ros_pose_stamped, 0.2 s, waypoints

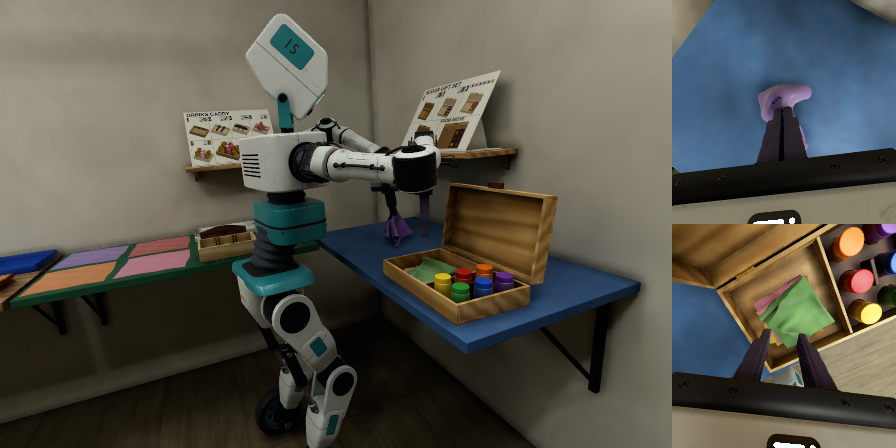R 330 -348 953, 0 0 -100, -73 -68 0, 42. L 511 11 931, 36 24 -90, 55 -83 0, 3. Base. Camera -398 -1081 1234, 49 84 -23, 85 -51 -8
right_pose: {position: {x: 0.3300, y: -0.3485, z: 0.9531}, orientation: {x: -0.918, y: 0.397, z: 0.001, w: 0.001}}
right_gripper: {position: 0.0415}
left_pose: {position: {x: 0.5105, y: 0.0113, z: 0.9307}, orientation: {x: -0.933, y: -0.281, z: -0.213, w: 0.064}}
left_gripper: {position: 0.0026}
base: {forward: 0.0000, left: 0.0000, turn_left: 0.000}

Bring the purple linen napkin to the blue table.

left_pose: {position: {x: 0.5242, y: 0.0236, z: 0.9159}, orientation: {x: -0.933, y: -0.281, z: -0.214, w: 0.064}}
left_gripper: {position: 0.0052}
base: {forward: -0.0002, left: 0.0000, turn_left: 0.000}
